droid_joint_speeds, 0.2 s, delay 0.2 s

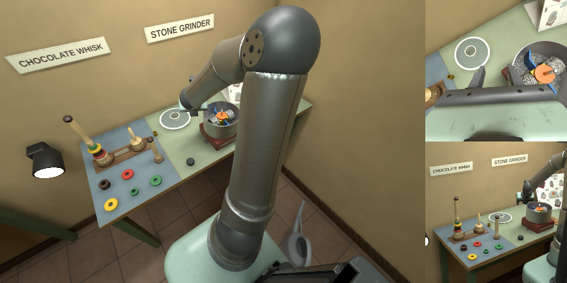R joints 54 19 46 126 -94 22 -81, 549 -159 186, 58 -31 -75, -47 -88 0, 50. Torso joints 494. Camera -5 108 699, 52 -35 -78, -55 -83 0

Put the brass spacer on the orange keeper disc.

[-0.15, 0.64, 0.18, -0.16, -1.06, -0.03, 0.11, 0.54, 0.000]
